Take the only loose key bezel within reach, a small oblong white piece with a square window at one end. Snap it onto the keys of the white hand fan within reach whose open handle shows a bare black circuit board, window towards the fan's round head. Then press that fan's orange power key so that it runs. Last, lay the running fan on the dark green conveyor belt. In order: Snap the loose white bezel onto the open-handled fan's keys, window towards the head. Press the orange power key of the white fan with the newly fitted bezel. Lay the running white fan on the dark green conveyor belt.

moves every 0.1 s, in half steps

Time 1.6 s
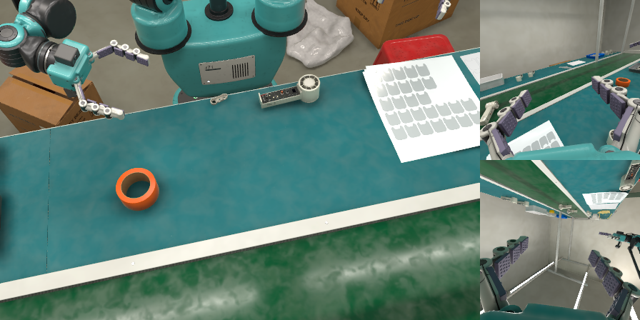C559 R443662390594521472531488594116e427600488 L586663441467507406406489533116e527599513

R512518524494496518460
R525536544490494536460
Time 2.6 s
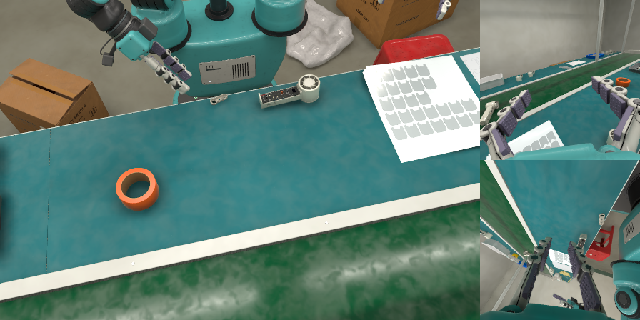C559 R461689419556582484497521598036e437603528 L587663441467507406406489533116e527599513

R549584599499456575500
R550588598503454572500
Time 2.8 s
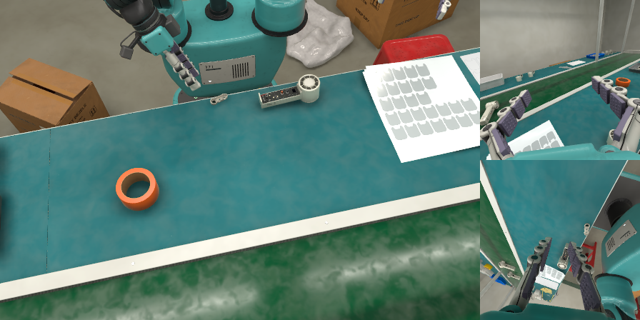C559 R465696428538592489481519596036e430605534 L587663441467507406406489533116e527599513

R549592594507454569500
R541598580509460557500
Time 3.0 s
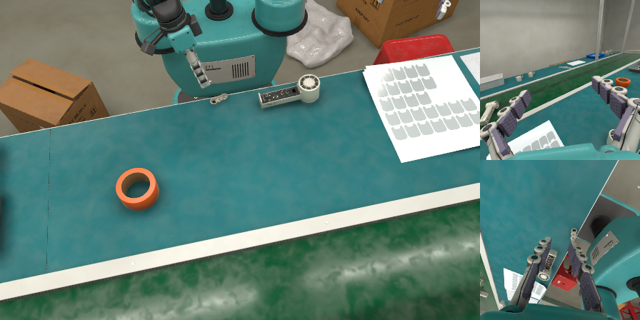C559 R469704435519598495465512593036e422605531 L587663441467507406406489533116e527599513

R530598560509470544500
R517584537507482525500
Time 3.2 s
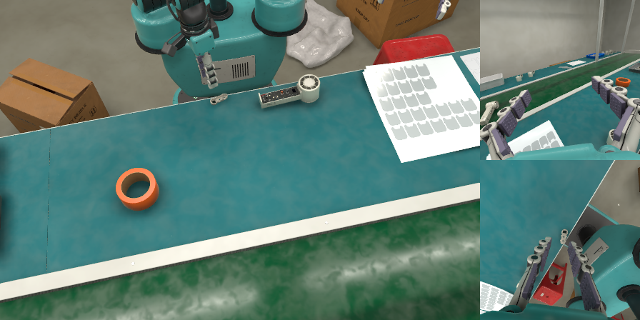C559 R472713441505600498454504589036e421602521 L587663441467507406406489533116e527599513

R508562519
R501536507
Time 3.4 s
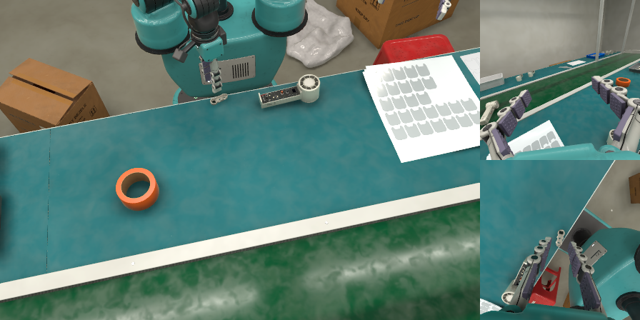C559 R473719443500600499451501587036e424600514 L587663441467507406406489532116e527599513

hold
hold
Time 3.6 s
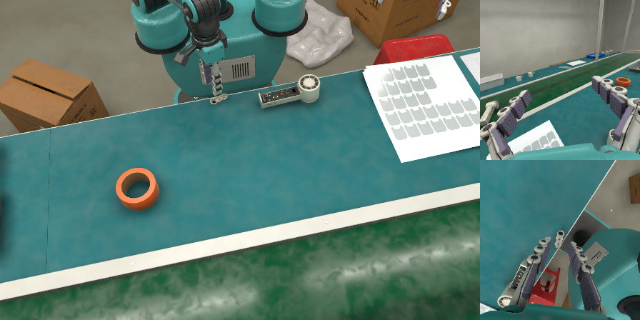C559 R473721443500600500451500587036e425600512 L587663441467507406406489533116e527599513

hold
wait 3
R497496502
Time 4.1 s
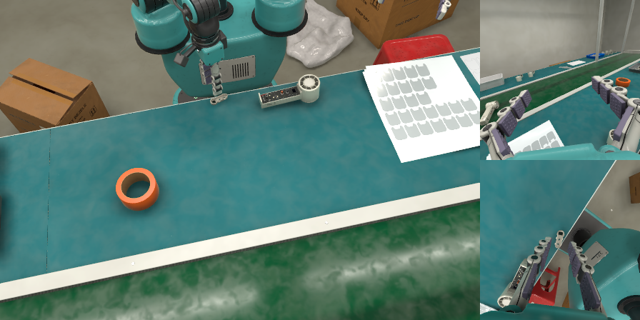C559 R473721443500600500451500587036e425600512 L587663441467507406406489533116e527599513

hold
hold
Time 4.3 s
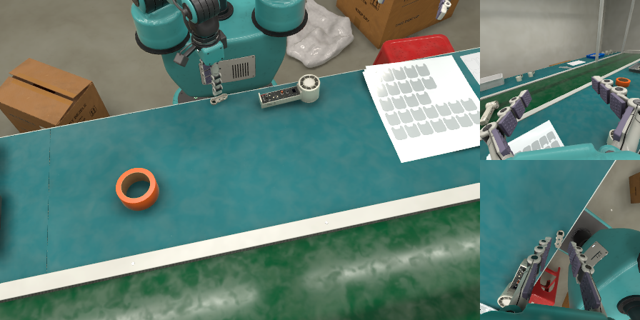C559 R473721443500600500451500587036e425600512 L587663441467507406406489533116e527599513

hold
R498496501
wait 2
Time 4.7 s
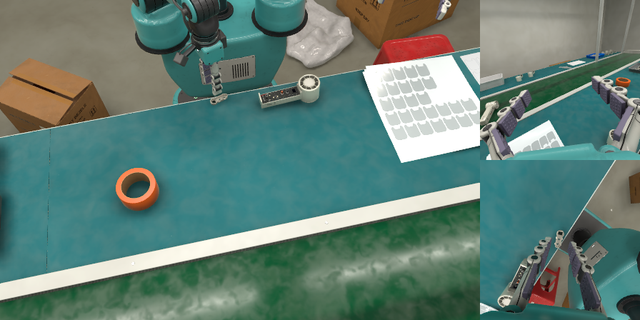C559 R473721443500600500451500587036e425600512 L587663441467507406406489533116e527599513

R504510505500500500496
R509526508
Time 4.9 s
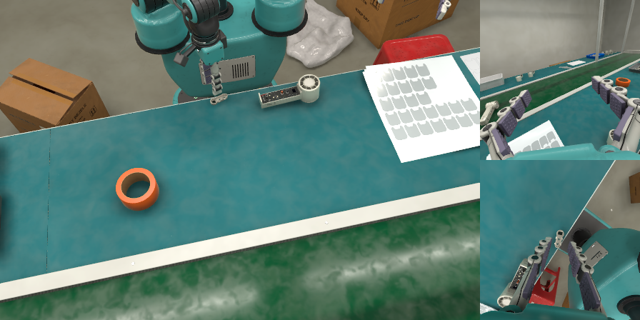C559 R473721443500600500451500587035e425600512 L587663441467507406406489533116e527599513

R517548512
R521562514
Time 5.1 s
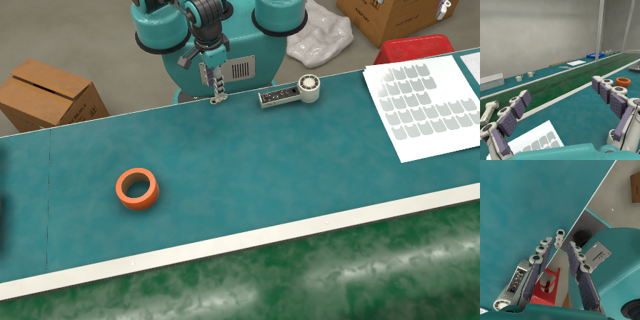C559 R475726445500600500451500587032e428599508 L587663441467507406406489533116e527599513

R520566512
R513558510
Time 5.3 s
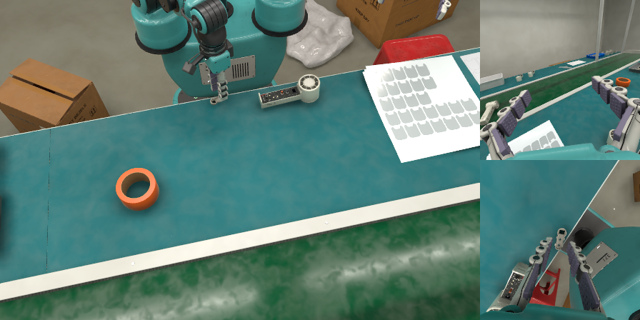C559 R477732445500600500451500587032e433599501 L587663441467507406406489533116e527599513

R505540506
R501522504
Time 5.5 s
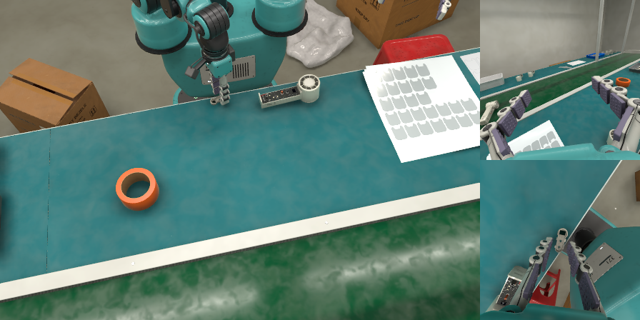C559 R477735446500600500451500587032e437599495 L587663441467507406406489533116e527599513

R498510501
R498502501
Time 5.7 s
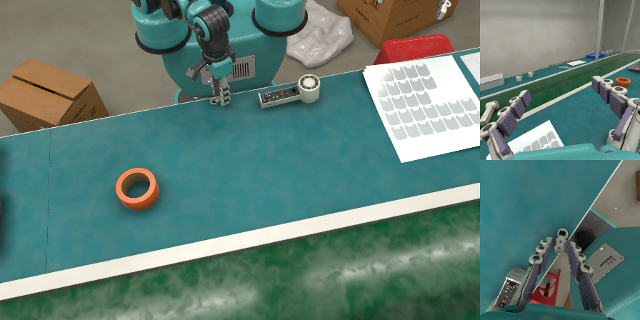C559 R477737446500600500451500587032e439599493 L587663441467507406406489533116e527599513

hold
R498496501500500500481
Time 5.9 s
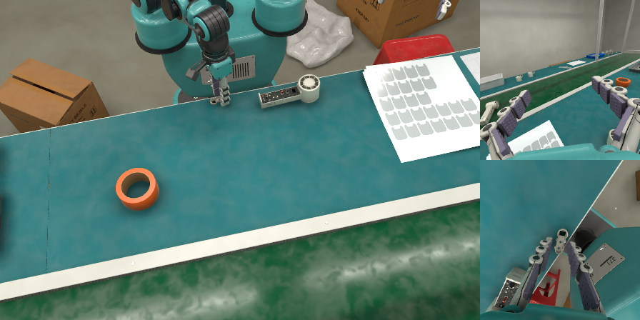C559 R477737446500600500451500587032e439599493 L587663441467507406406489533116e527599513

hold
R498498501
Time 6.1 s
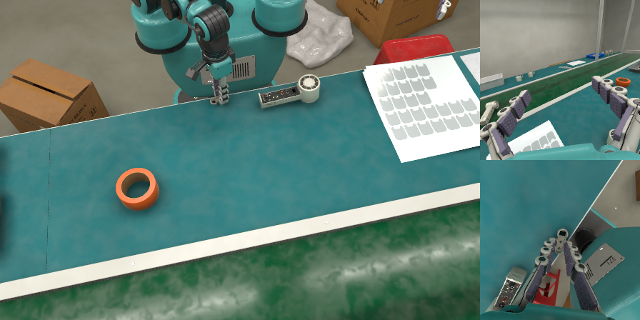C559 R477737446500600500451500587019e439599493 L587663441467507406406489533116e527599513

hold
hold
R498498501500500500493
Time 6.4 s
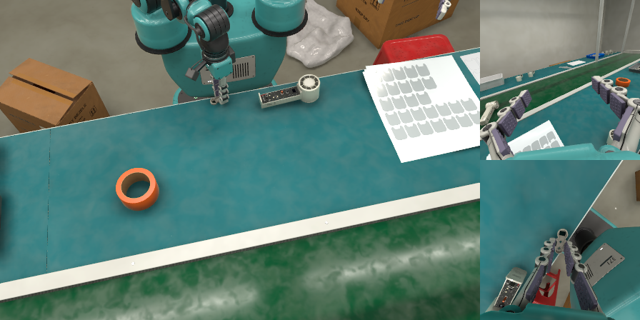C559 R477737446500600500451500587019e439599493 L587663441467507406406489533116e527599513

R498498501500500500504
hold
